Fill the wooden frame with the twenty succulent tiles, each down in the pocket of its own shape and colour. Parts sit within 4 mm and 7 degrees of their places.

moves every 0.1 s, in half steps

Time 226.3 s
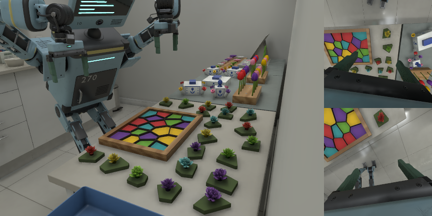C520 R414546461500600500432500426110e338489473 L503534531500600500568500573110e509500605

hold
R500494500 L500494500e508514494
R500478500e500474508 L498478501e515524483
R500460500e499456512 L499462502e514522479
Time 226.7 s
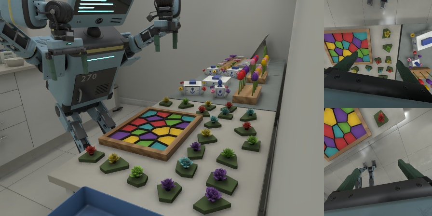C520 R414543461500600500433500426110e338487473 L503530531500600500568500573110e511503603

R499450502498500499500e499450512 L500450500e509510476
R499452502e499452510 L500452500e502496480
R501460498e502456507 L499462498e499482489
R501476498502500501500e503464503 L501478498e499476498
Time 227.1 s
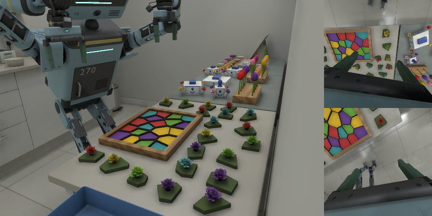C520 R414533461501600500432500426110e338476476 L503521531500600500568500573110e512502599

R501494498 L502494499
hold
R500502500
hold
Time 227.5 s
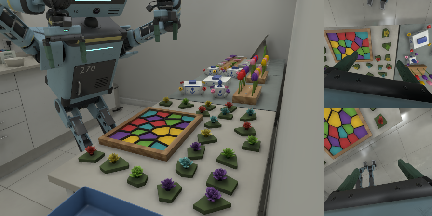C520 R414533461500600500433500426110e338474475 L503521531500600500568500573110e512500600

hold
B501500500
B506497501
B515493503
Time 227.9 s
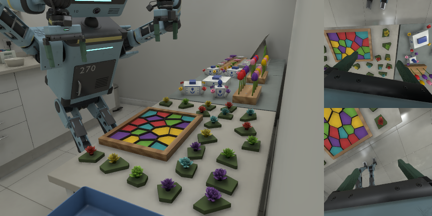C520 R415532460500600500433500426110e339474475 L504520530500600499568500573110e512500599

B526489506
B535485508
B543482510
B550479511
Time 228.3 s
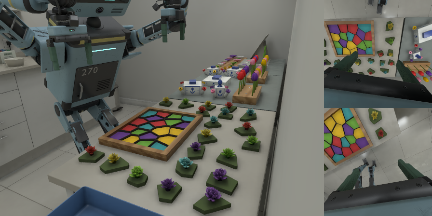C520 R425533445500600500435500424110e348474460 L512521517500600500566500575110e518500588

B556477512
B560475512
B562474513
B562474514
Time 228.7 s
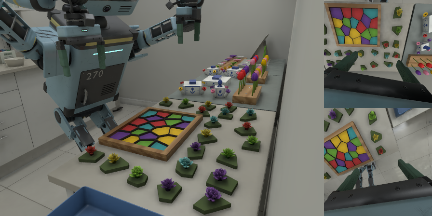C520 R443533420500600500438500422110e364474434 L528521496500600500563500578110e530500568

B561475514
B559476513
B555477512
B550479511
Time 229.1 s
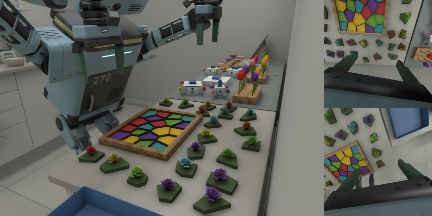C520 R462533398500600500441500420110e383474408 L543521477500600500560500580110e543500549

B544482509
B535485507
B526489506
B517493504
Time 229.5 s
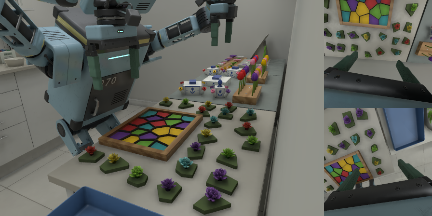C520 R472533386500600500442500418110e394474392 L552521466500600500558500581110e551500537

hold
hold
hold
hold
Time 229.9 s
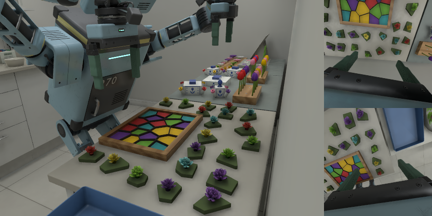C520 R472533386500600500442500418110e396474390 L552520467500600500558500581110e552500536

hold
hold
hold
hold
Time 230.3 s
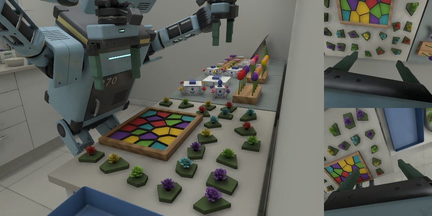C520 R473533386500600500442500418110e396474390 L552521466500600500558500581110e552500536

hold
R497500497
R491498493500502500500
R484496489501506498500
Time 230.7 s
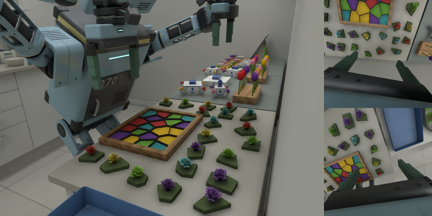C520 R471533385501600500441500419110e395474390 L552521466500600500558500581110e552500535

R478494483499508498500
R471494479499510498500
R467494476501512498500e466504503
R461494475501512498500e462506504
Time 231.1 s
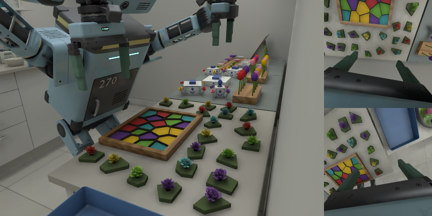C520 R465531380503600500435502424110e388476390 L552521466500600500558500581110e552500535

R456494473501514496500e454514502
R450498471503516497500e448520500
R445502472504516495500e446524501
R444506476504516495500e444530501
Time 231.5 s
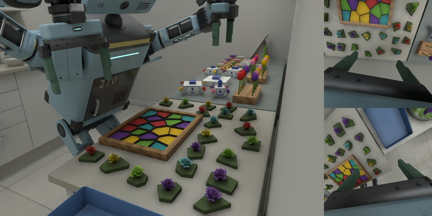C520 R454531374506600502427506432110e377480390 L552521466500600500558500581110e552500536

R446510479505516495500e444538499
R447516481508516494500e447544498
R448522485510514494500e447552496
R453526491512512495500e452556495
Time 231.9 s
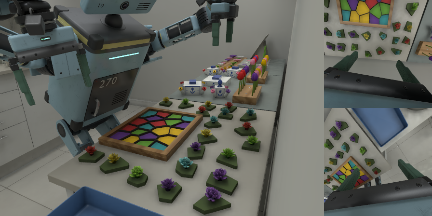C520 R443535371511599507420513441110e365490390 L552521466500600500558500581110e552500535

R461532497512510493500e458560494
R470538502512508493500e465566492
R479540509514506496500e472572488
R488542513514502496500e483574485
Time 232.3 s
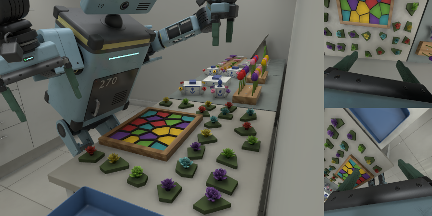C520 R437543372517597516418523447110e357505388 L552521466500600500558500581110e552500535

R499542518514498494500e492576483
R509542526514494494500e505572481
R521538529512492495500e517568478
R530536533511488497500e525572476
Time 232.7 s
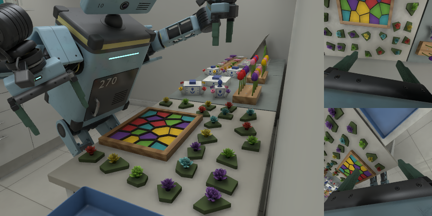C520 R440552377520594526422532446110e357520384 L552521466500600500558500581110e552500535

R537530537509484496500e537568473 Le499500502
R541526540507482498500e545560473
R546518544502482499500e553548473
R548514545500480500500e557540474
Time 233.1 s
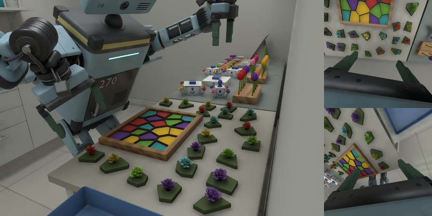C520 R449557386517593532430535437110e367533378 L552521466500600500558500581110e552500535

R550506545498478499500e567530475
R548502545496476501500e567520477
R545500546493476502500e568512480
R543496545489478501500e569504482
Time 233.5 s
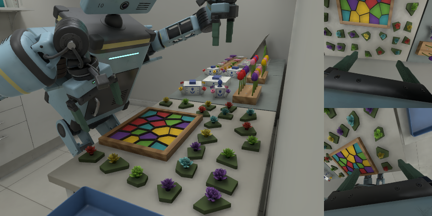C520 R459557396511595531442531424110e382538373 L552521466500600500558500581110e552500535

R540492542487478501500e566496485
R537492539487478503500e568490488
R531490538485480502500e567486492
R528490535485482502500e562482494
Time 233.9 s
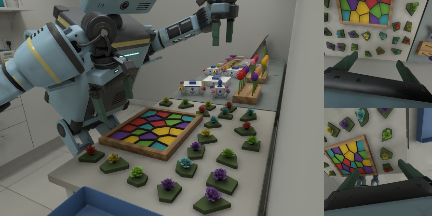C520 R467555404505598521455521413110e397536371 L552521466500600500558500581110e552500535

R525488530485484502500e555476497
R520488526485484502500e550474499
R516490523485486502500e542476499
R515490519485488502500e539478501
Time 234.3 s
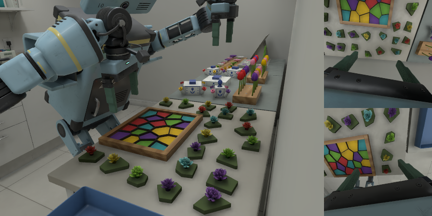C520 R470553409502599511463511408110e407531370 L552521466500600500558500581110e552500535

R512490516487490503500e536474504
R511492513489492501500e526476503
R507496510492494500500
R504496507494496500500
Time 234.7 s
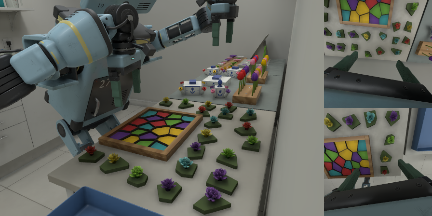C520 R473551412500600502470502405110e414527371 L552521466500600500558500581110e552500535

R503496505494498500500
hold
hold
hold
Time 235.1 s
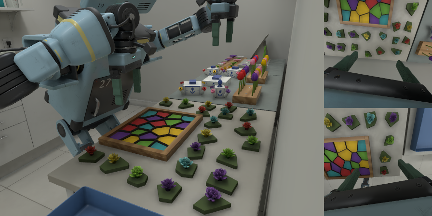C520 R473551413500600500470500405110e415526371 L552521466500600500558500581110e552500535

R507500496500498500460e500492500 L503616497500500500460
R517500492500500500460e502486501 L504726493500500500460
R545500481500502500460e515474504 L513716485501502502461
R571500470e529460508 L519626470
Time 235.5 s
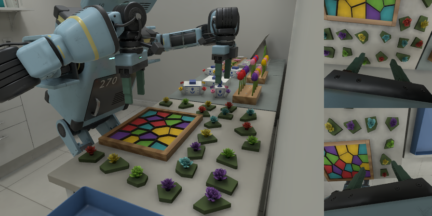C520 R480551410500600500470500405067e417523371 L554557463500600500559500581065e557517539

R589504458500502500500e545460510 L527582449500502500500
R603508450e562476517 L537570436
R612528448500502500500 L543572427500504500500
R615550447500504500500 L548570424498504499500
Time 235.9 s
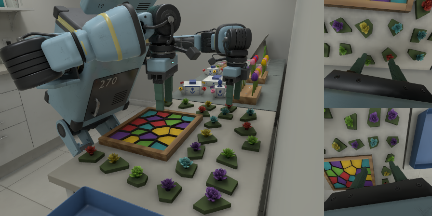C520 R502555400499600501468500405063e429518375 L562573449499600501560500580062e555525528

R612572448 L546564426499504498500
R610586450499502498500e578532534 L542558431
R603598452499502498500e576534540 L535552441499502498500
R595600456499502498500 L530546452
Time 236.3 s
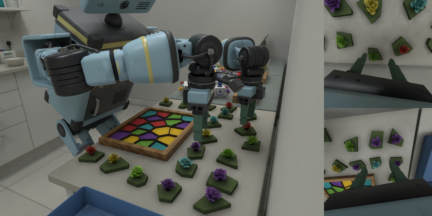C520 R522570391499600501467501406063e446525382 L570584437500600500562500579062e546530510

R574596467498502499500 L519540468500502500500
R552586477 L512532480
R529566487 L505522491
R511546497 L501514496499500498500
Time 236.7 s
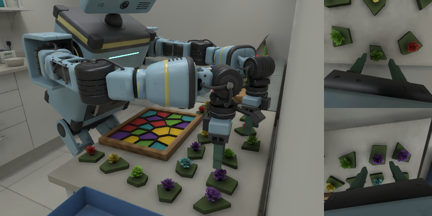C520 R535589385499600501466500406063e458533391 L573591432500600500562500578062e539533501

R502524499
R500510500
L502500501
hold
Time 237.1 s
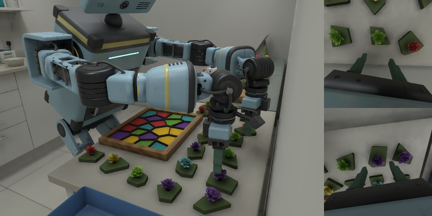C520 R535591385500600500466500406063e458535391 L573592432500600500562500578062e539534502

hold
L493500504
L485500510
L471500521
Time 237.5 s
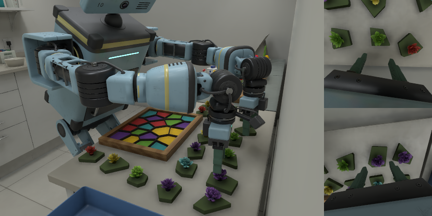C520 R535591385500600500466500406063e458535391 L571592433501600500562500578062e541534504

L458500530
L458500530
L469500522
L482498512
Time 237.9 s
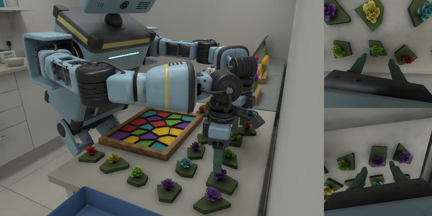C520 R535591385500600500466500406063e458535391 L563592439501600500562500578062e548535514

hold
L498500499499500502500
L500500500
hold
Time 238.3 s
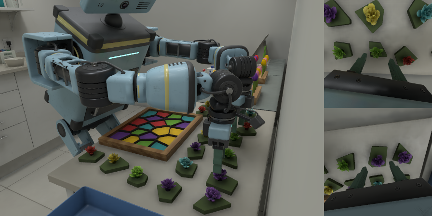C520 R535591385500600500466500406063e458535391 L563592439500600500562500578062e549535515

hold
R504502501 L496502499
R505506504 L492506500
R505518504 L492516500
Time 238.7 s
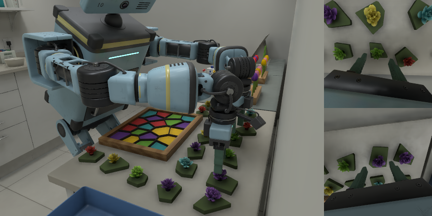C520 R535592386500600500466500406063e458535392 L561593439500600500562500578062e549535515

R506528502 L494528500
R504534499 L496536499
R502534501499500498497 L498536499500500500497
R500528500498500499496 L500528500500500500496
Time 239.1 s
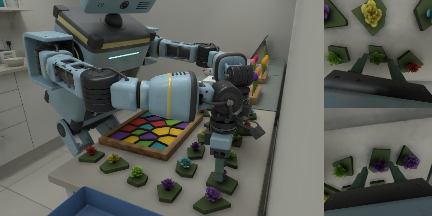C520 R536599386500600500466500406059e459539393 L561600439500600500562500578058e548539515

R498518499500500500497 L500516500
L500508500500500500497
R500502500500500500497
L500500500500500500497
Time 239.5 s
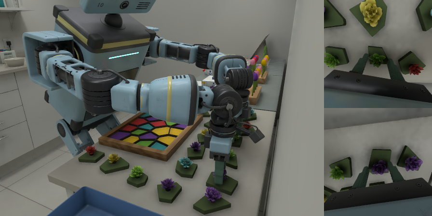C520 R536601386500600500466500406054e459540393 L561601439500600500562500578052e548540515

R500500500500500500497 L500500500
L500500500500500500497
R500500500500500500497
L500500500500500500497
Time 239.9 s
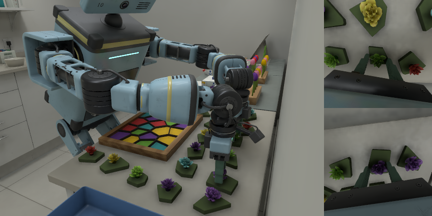C520 R536601386500600500466500406048e459540393 L561601439500600500562500578046e548540515

R500500500500500500497
L500500500500500500497
R500500500500500500497
L500500500500500500497
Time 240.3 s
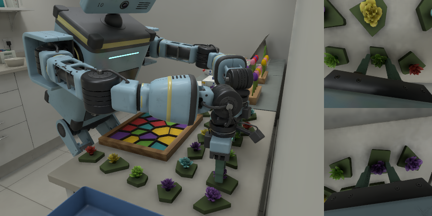C520 R536601386500600500466500406043e459540393 L561601439500600500562500578043e548540515

R500500500500500500497
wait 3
R498474499 L498480499
R492450500 L496460499
R471438500 L483442495
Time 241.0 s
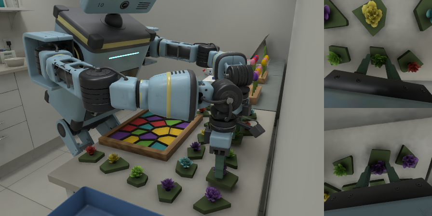C520 R535596386500600500466500406042e458538392 L561597439500600500562500578042e548538515

R442444500 L465442492
R411464498 L440458483500498500500
R388488500e392496434 L421478478500496500500
R375502500e379500441 L405492475502496501500
